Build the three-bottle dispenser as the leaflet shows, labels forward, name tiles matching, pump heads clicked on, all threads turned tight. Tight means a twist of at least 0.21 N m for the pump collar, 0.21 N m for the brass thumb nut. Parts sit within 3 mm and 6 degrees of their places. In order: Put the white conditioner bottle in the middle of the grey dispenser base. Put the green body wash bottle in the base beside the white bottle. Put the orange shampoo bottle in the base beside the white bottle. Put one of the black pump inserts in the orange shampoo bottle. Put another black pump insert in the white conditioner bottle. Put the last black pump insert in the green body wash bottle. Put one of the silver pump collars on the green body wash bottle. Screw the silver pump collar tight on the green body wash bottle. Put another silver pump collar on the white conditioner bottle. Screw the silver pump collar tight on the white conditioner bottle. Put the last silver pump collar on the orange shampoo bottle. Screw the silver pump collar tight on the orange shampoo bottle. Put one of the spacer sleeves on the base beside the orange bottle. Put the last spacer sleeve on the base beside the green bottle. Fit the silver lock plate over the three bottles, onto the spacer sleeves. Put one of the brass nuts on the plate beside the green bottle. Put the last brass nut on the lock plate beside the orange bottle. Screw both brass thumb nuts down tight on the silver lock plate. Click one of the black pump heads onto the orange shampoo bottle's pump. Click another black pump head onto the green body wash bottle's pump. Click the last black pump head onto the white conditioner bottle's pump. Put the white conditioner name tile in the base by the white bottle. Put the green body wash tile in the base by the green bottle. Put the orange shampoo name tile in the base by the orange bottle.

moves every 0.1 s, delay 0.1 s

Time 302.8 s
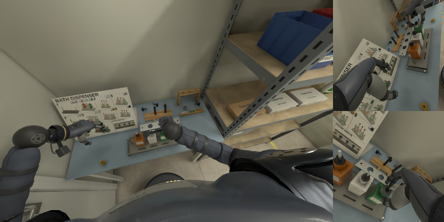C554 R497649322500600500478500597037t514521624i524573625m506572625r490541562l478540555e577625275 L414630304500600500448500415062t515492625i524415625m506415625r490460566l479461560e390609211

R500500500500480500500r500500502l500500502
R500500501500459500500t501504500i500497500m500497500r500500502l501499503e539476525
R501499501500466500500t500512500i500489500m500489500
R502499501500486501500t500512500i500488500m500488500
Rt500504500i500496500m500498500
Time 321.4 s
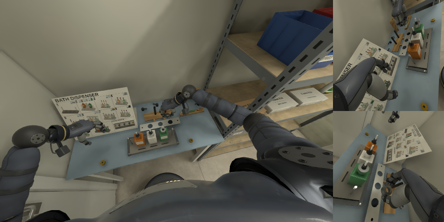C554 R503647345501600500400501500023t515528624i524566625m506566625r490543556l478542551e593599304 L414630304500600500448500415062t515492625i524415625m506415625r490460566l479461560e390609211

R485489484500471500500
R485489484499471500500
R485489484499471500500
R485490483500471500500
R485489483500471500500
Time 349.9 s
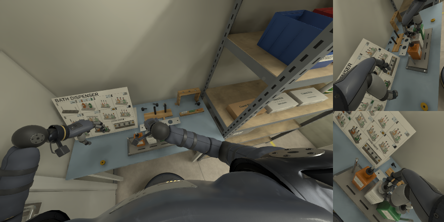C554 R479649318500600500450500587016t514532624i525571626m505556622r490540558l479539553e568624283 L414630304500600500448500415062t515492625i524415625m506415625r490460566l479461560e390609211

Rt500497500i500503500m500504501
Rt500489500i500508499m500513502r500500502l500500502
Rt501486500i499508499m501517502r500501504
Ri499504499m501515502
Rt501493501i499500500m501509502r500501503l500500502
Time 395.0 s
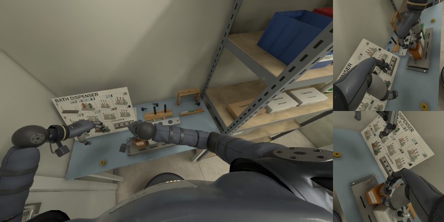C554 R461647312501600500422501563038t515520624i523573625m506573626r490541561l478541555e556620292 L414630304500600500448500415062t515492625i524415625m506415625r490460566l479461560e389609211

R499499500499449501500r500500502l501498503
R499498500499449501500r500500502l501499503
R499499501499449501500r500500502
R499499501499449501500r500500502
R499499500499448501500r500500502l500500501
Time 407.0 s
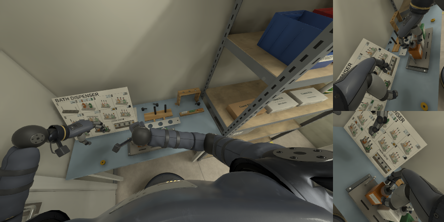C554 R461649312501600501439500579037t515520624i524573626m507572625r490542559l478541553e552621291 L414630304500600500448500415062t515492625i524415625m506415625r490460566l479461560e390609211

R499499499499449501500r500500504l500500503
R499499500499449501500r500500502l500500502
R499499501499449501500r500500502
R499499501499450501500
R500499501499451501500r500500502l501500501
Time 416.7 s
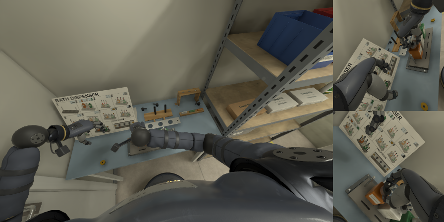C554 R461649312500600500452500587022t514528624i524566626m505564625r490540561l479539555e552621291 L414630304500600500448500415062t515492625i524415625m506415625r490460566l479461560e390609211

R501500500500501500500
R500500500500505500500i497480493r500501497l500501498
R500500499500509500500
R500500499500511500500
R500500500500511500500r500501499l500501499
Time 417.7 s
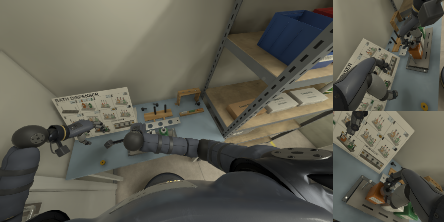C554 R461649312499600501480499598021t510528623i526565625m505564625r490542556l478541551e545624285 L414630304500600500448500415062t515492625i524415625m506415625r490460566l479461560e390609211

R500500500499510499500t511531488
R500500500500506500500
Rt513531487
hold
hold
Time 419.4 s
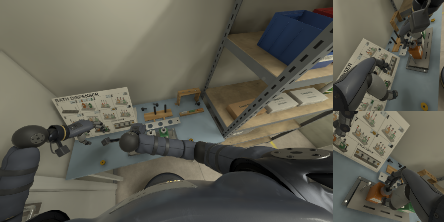C554 R461649311500600500490500600037t514520624i524573625m506573625r490540561l478540555e541624283 L414630304500600500448500415062t515492625i524415625m506415625r490460566l479461560e390609211

R500499501500460500500t501506500i500495500m500495500r500500504l501499504
R501499501500472500500t501511500i500487500m500488500
R501499500500490501500t501511500l500500502
Rt500501500i499499500m500501500
Rt501514496i498495498m500499498r500500499l500501499
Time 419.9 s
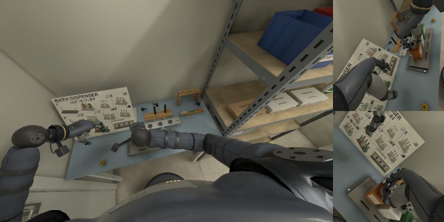C554 R461648311500600500451500587025t515525625i525566627m506565626r490540566l479539559e551621291 L414630304500600500448500415062t515492625i524415625m506415625r490460566l479461560e389609211

Rt503527490i497489495m500493495r500500497l501500497
Rt504532487i498483494m499486494l501500497
Rt504529488r500500497
Rt504530488i497479493m499484494r500500497l500500498
Rt503525491i497482494m500486495l500500498
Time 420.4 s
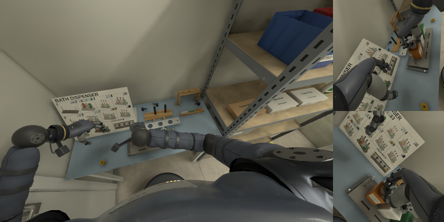C554 R461648311500600500451500587023t515529624i525568626m506566624r491540562l479539556e552621291 L414630304500600500448500415062t515492625i524415625m506415625r490460566l479461560e390609211

Rt503526490m500487495r500500497l500501498
R500500500t503528490r500500497l501501498
Rl500501498
R501500500500501500500r499501498l500501498
R500500500500505500500
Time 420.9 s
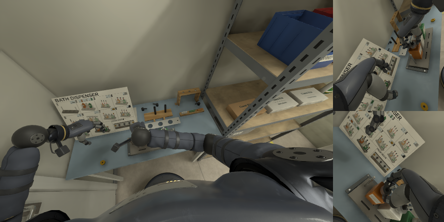C554 R461649312500600500452500588023t514528624i524567625m506565625r491540558l479540553e552621291 L414630304500600500448500415062t515492625i524415625m506415625r490460566l479461560e390609211

R500500500500509500500
R500499500500511500500r500501499l500501499
R500499499500510500500t504524492i498485496m500489496
R500500499500507500500t506524492i498486496r500501499l500501499
R500500500500505500500t507528489i497485495m500487495r500501499
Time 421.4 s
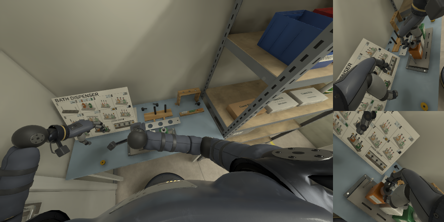C554 R461649311500600500466500594023t512528624i524566625m506566625r490542557l478542552e548623288 L414630304500600500448500415062t515492625i524415625m506415625r490460566l479461560e390609211

R501500500500504500500t508531488i497483495m499486495
R501500500500504500500t509533487i497483494m499485494r500501499
R500500500500504499500
R500499500500504499500t509532487i496482494
R500499500500504500500
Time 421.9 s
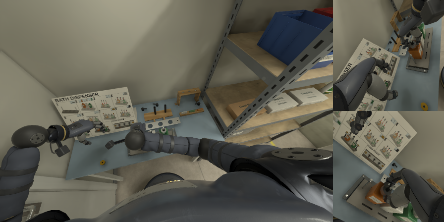C554 R461649312500600500473500596022t511529624i525566625m506565625r490543556l478542551e546623286 L414630304500600500448500415062t515492625i524415625m506415625r490460566l479461560e390609211

R500500500500504500500
R500500499500504500500t511532487
R500500500500499500500
hold
hold
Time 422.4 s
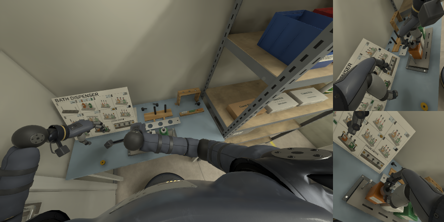C554 R461649312500600500476500597022t511529624i524566625m506565625r490543556l478542551e545624286 L414630304500600500448500415062t515492625i524415625m506415625r490460566l479461560e390609211

Rt512532487
hold
Rt506517495i498490497m500492497
Rt499500500i500499500m500499500
Rt500499500i500501500m500502500
Rt500498500i500503500m500503500
Rt501497500i500504500m500504500
Rt502492500i500508500m500508500r500499502l500499501
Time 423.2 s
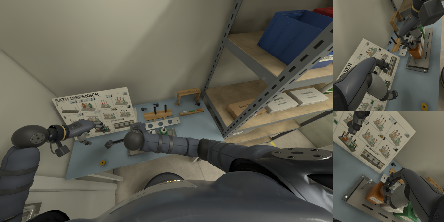C554 R461649312500600500476500597026t511526624i524568626m506567625r490543556l478542551e545624286 L414630304500600500448500415062t515492625i524415625m506415625r490460566l479461560e390609211

Rt503491500i499507500r500497503l501498505
Rt503494500r500498506l500499503
Rm500502500r500499504l501498506
hold
R501491500r500501504
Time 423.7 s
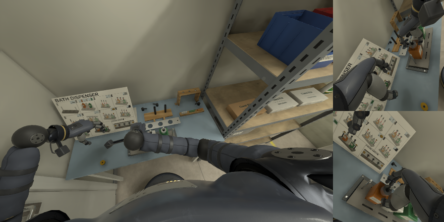C554 R461649312500600500476500597043t514518624i523576626m506575625r490540561l478540555e545624286 L414630304500600500448500415062t515492625i524415625m506415625r490460566l479461560e390609211

R501476500l500500502
R500466500r500500502
R499464500r500500502l500500501
R500472500r500499501
R500487499e495496506
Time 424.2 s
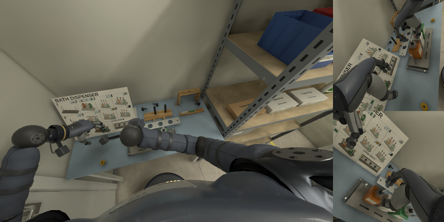C554 R461636312500600500476500597043t514517624i523576626m506576625r490541565l479539559e541622288 L414630304500600500448500415062t515492625i524415625m506415625r490460566l479461560e390609211

hold
Rr500500501
hold
Ri500501500
Rt500493501i498508501m499491497
Rt500483502i495519501m499475480
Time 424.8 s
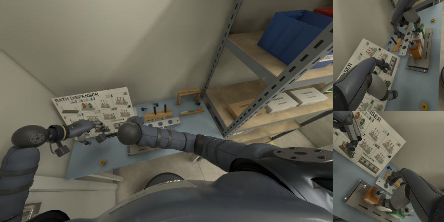C554 R461632311500600500476500597043t514517624i523576626m506576625r490540566l479539559e540620290 L414630304500600500448500415062t515492625i524415625m506415625r490460566l479461560e390609211

Rt501475500i495523500m500469459
Rt501477498i494521497m500478459
Rm500494474
Rm501498490
Rm501499494
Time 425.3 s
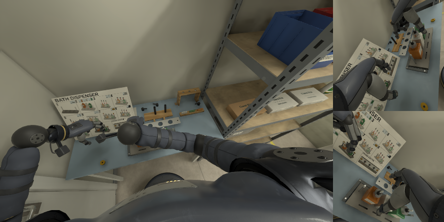C554 R461632311500600500476500597069t515490624i516604624m506544581r490540566l479539559e540621290 L414630304500600500448500415062t515492625i524415625m506415625r490460566l479461560e390609211

Rm501500495
hold
hold
hold
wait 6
R505502515500496500500t499512501i499488501
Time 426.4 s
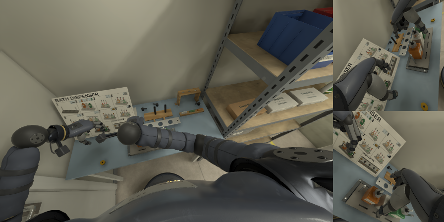C554 R461632311500600500476500597072t515488623i516606624m507544574r490540566l479539559e540621290 L414630304500600500448500415062t515492625i524415625m506415625r490460566l479461560e390609211

R510505532500493500500t499516501i499483501
R514506543500491500500t500515501i500485501
R515507548500489501500t500512500i500487500
R516508551500489501500t500514500i500486500e530488520
R517508552500489500500t500514500i500487500
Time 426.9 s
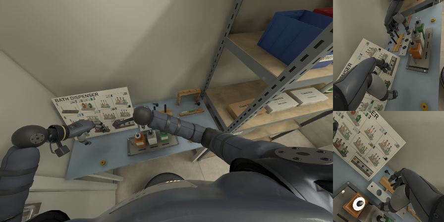C554 R467636331500600500461500592043t515507624i515585625m507544574r490540566l479539559e550618296 L414630304500600500448500415062t515492625i524415625m506415625r490460566l479461560e390609211

R517507552500488500500t500512500i500488500
R516508553500488501500t500509500i500495500
R516509553500488501500t500507500i500495500
R516511550501489501500t500502499i500495499r500500499
R513518541501490501500t501515496i502480495m500500498r500500498l500500498
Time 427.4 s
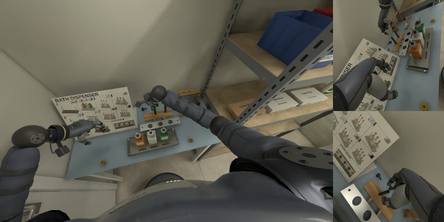C554 R476641360501600499441501581020t515523624i515571625m507544574r490540566l479539559e561610306 L414630304500600500448500415062t515492625i524415625m506415625r490460566l479461560e390609211

R510526529500491500500t500503499i500497499m500499500r499500500l501500500
R505529515500493500500t502516496i502487496m500500498r500500498l500500499
R501526505501496500500t500494502i499510503m500500501r500500501l500500501
R500515500501498500500
R500505499
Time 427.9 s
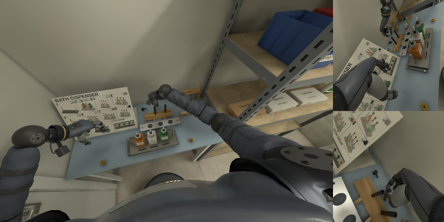C554 R480653371501600500431501573006t516532623i516562624m507544573r490540565l478539559e562607309 L414630304500600500448500415062t515492625i524415625m506415625r490460566l479461560e390609211

hold
hold
R500508500
R500516500
R500518499
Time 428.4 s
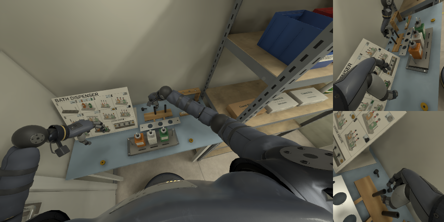C554 R480656371501600500431500573017t515525624i515569625m507544574r490540566l478539559e562608308 L414630304500600500448500415062t515492625i524415625m506415625r490460566l479461560e390609211

R500514500
R500508500
hold
hold
Rt500504500i500496500
Rt500505500i500495500
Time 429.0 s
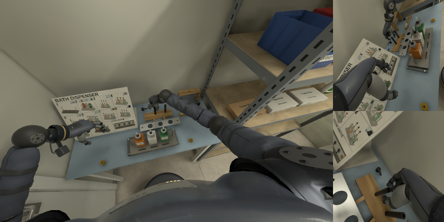C554 R480661371500600500431500573017t515525624i515569625m507544574r490540566l478539559e561610307 L414630304500600500448500415062t515492625i524415625m506415625r490460566l479461560e390609211

Ri500495500
Rt500504500i500495500
Rt500504500i500495500
Ri501495500
Rt500504500i501494500
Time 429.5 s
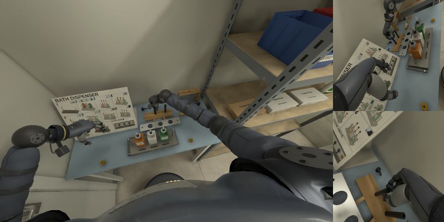C554 R480661371500600500431500573007t515531624i515562626m507544574r490540566l478539559e561610307 L414630304500600500448500415062t515492625i524415625m506415625r490460566l479461560e390609211

Rt500504500i501494500
Rt500503499i500496499
Rt501508497i501492496m500500498r500500498l501500498
Rt501513496i502488495m500500497r500500497
Rt501513496l501501497
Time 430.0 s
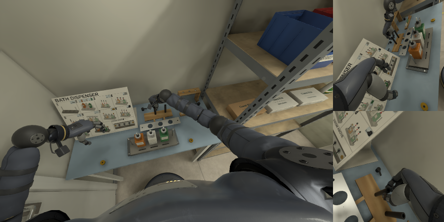C554 R480661371500600500431500573004t515532624i516558626m507544574r490540566l479539559e561609307 L414630304500600500448500415062t515492625i524415625m506415625r490460566l479461560e390609211

Rm500500497r500500497
Rm500500497r500500497l501500498
Ri502488496m500500497l500500498
Rm500500497r500500497l500500498
hold
